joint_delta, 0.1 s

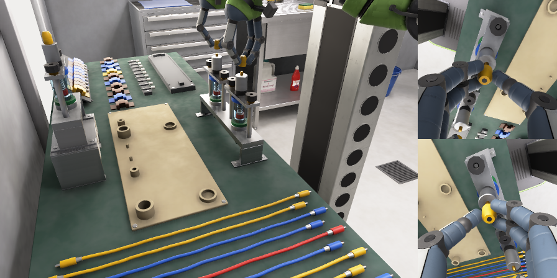R joints -50 -26 139 -36 -94 -123, 274 -90 253, 0 0 -100, -96 27 0, 9, tips 0 -14 145, 12 12 147, -12 12 147. L joints -52 -24 138 -36 -95 -123, 276 74 253, 0 0 -100, 97 25 0, 8, tips 0 13 145, 12 -13 147, -12 -12 147. Torso joints 813. Base. Camera 605 718 478, -30 -79 -53, -93 36 -2

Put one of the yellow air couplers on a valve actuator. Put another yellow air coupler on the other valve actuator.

R500500500500500500491t500506498i500495498m500495498 L502499499502506497492t500494497i500505498m500505498 B500500500
